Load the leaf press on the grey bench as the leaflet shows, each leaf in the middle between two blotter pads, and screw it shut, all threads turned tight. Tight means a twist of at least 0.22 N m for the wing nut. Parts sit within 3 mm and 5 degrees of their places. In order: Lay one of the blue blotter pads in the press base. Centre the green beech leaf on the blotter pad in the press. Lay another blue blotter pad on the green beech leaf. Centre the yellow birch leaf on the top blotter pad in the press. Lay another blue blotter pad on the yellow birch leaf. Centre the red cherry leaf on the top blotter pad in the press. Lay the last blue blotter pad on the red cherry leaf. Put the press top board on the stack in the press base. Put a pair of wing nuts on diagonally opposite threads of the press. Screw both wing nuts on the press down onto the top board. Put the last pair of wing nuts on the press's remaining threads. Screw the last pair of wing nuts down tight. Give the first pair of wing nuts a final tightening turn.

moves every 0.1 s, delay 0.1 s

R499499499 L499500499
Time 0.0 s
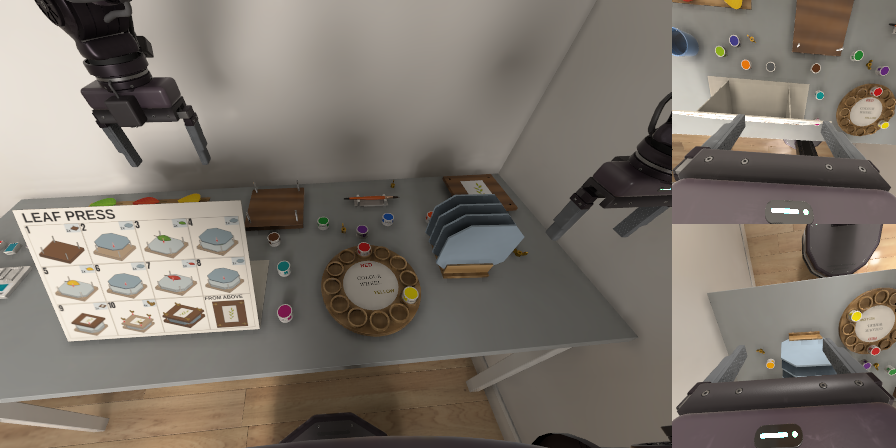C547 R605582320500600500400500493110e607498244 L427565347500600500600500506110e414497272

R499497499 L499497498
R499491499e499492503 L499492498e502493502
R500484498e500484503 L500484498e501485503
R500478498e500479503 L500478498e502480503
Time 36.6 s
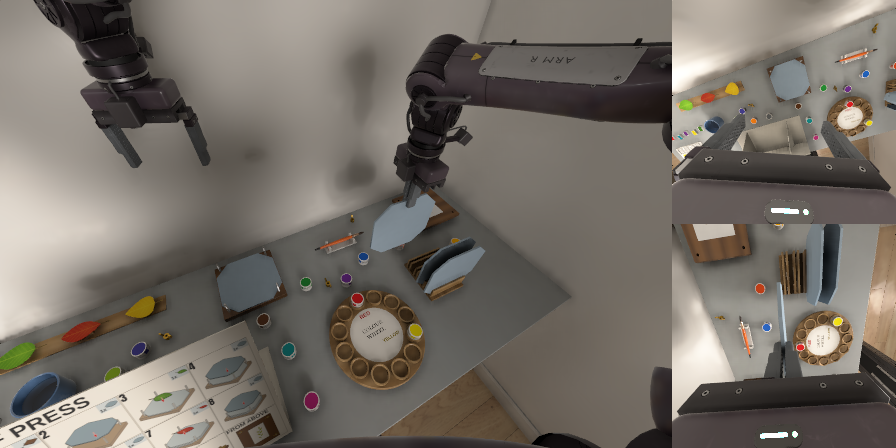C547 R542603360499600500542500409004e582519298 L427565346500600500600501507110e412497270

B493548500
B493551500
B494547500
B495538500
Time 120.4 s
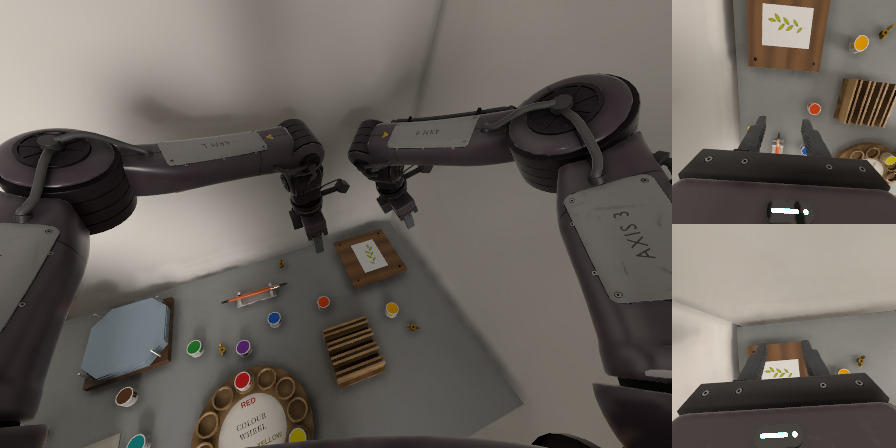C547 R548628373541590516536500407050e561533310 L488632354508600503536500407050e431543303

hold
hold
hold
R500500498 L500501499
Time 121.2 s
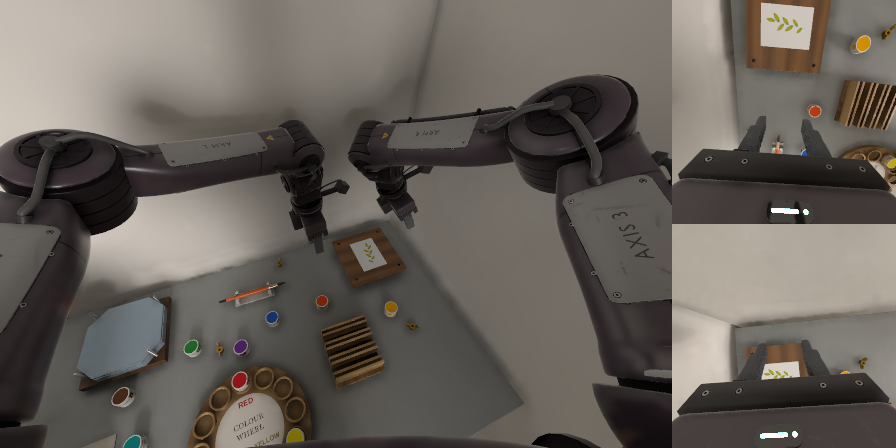C547 R548629373541590516536500407050e560534310 L487632354508600503535500406050e430544303

R499523498e496526502 L499524499e504524501
R500521498e497524501 L500521499e503522501
R501519498e497523501 L500519498e503522501
R501517498e497522501 L500517498e503521501
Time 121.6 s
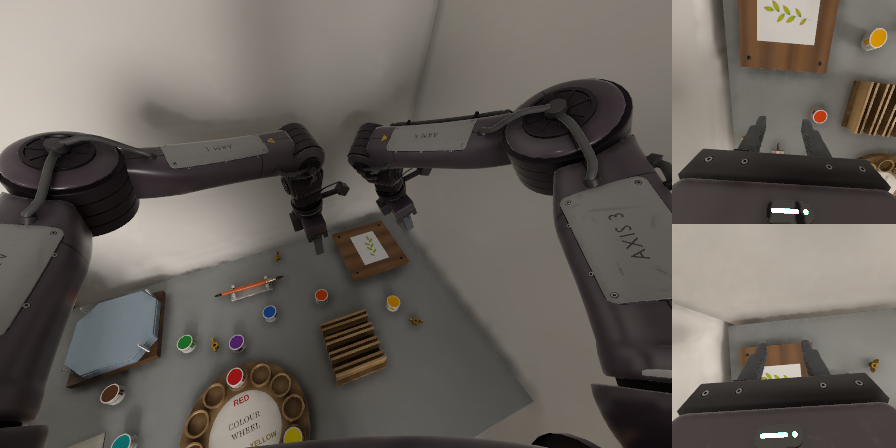C547 R548631373541590516536500407050e560534310 L487634354508600503535500406050e430544303

R500517499e496522501 L499517498e503520501
R499517499e496522501 L499517498e503519501
R500517498e496521501 L500517499e503519501
R500514498e497519500 L500514499e503518500
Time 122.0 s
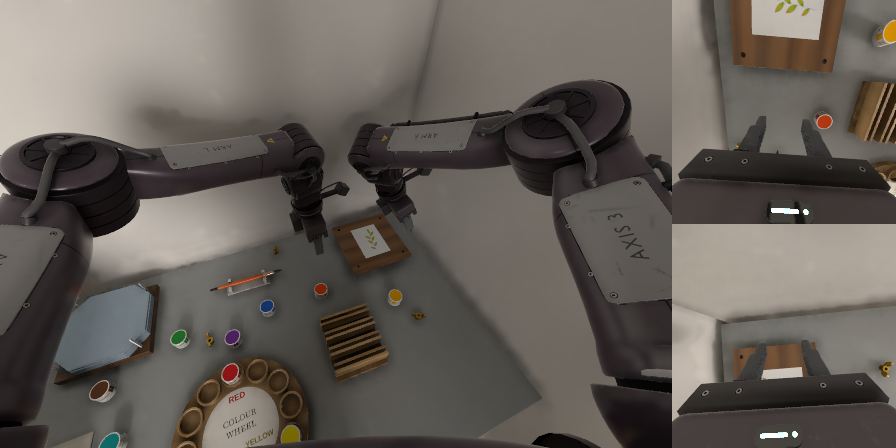C547 R548631373541590516536500407050e560534310 L487634354508600503535500406050e430544303

R500508498e497515500 L500508498e503513500
hold
hold
hold
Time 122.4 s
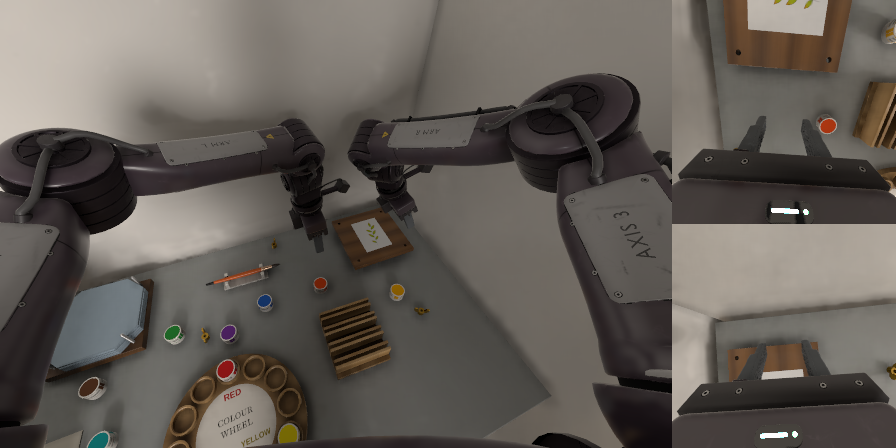C547 R548628373541590515536500407050e560533309 L487631354508600503535500406050e430543302

hold
hold
R501503503 L500504500
R503507506500500501500 L501508501
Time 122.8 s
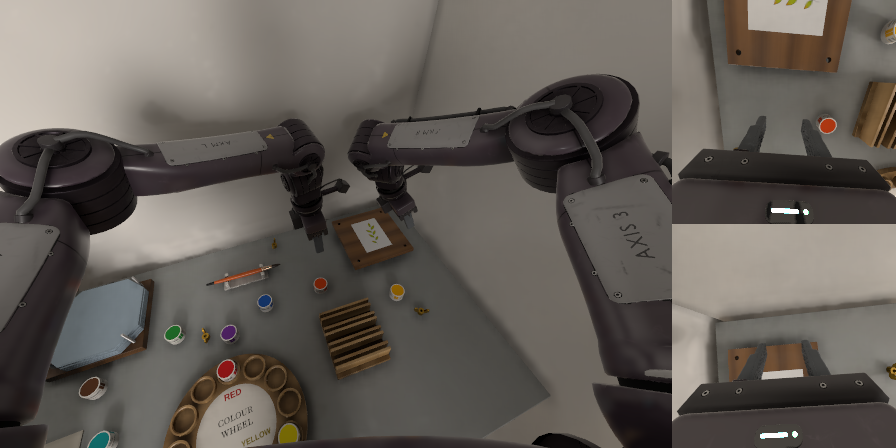C547 R548629373541590515536500407050e560533309 L487632354508600503535500406050e430543303

R505512510500499502500 L503512503
R507516513499499502500 L504515504500499500500
R506517513 L504517503
R505516511500499501500 L503517502
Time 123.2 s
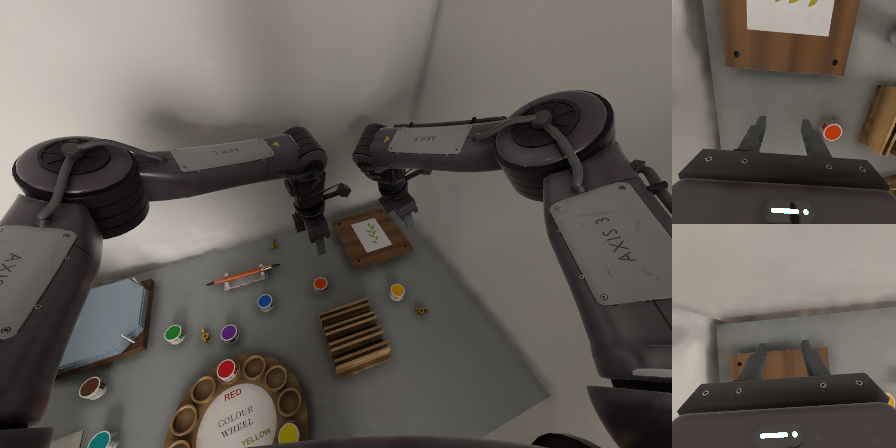C547 R550634378539591515536500407050e558538311 L488637356508600503536500407050e432546304

R502515506e495522503 L501516501
R500514500 L501514499
R499513497500500501500 L501513499
R497510497500500502500 L500511499
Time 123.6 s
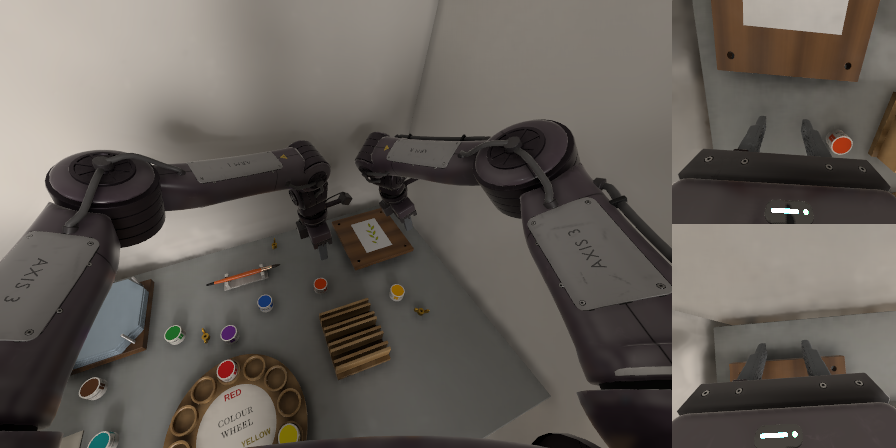C547 R551641381538591515537500407050e557545312 L489644357508600503536500407050e435550304

R494507496499500504500 L500507499
R490503495498500506500
R489500494497500507500 L501499499
R488500493497500508500 L501499499
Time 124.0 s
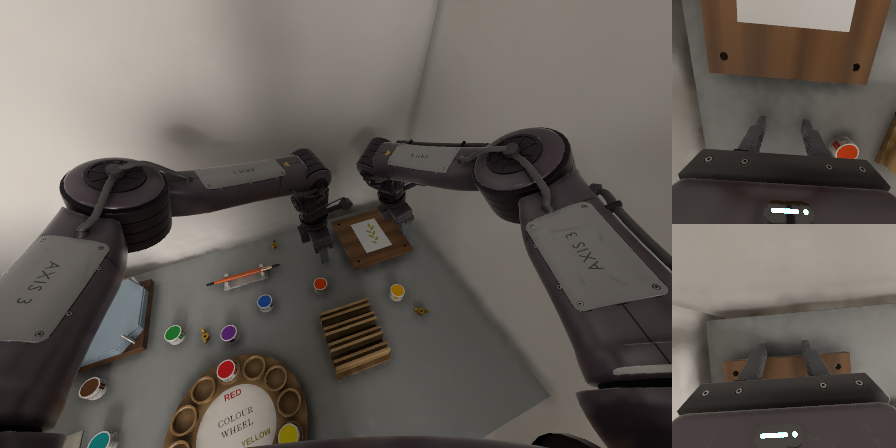C547 R549645380533594513537500407050e558547312 L490648357508600503536500407050e436552304

R488500493497500509500 L501499499
R488500494496500510500 L501499499
R487500494495500510500 L502499500
R488500493496500510500 L503500500
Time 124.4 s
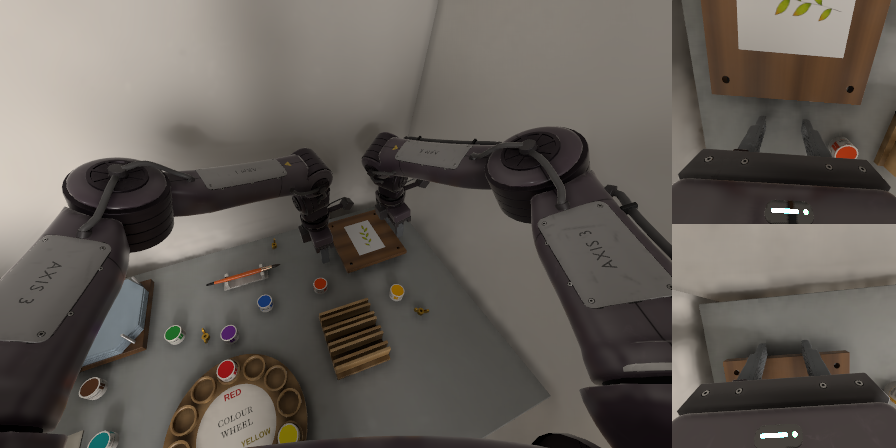C547 R543645378520598508537500407050e561547312 L490648357508600503536500407050e437553304

R489500493497500509500 L503500500
R491499494498500506500 L504499500
R492499495499500503500 L505499501
R493499496 L506499501
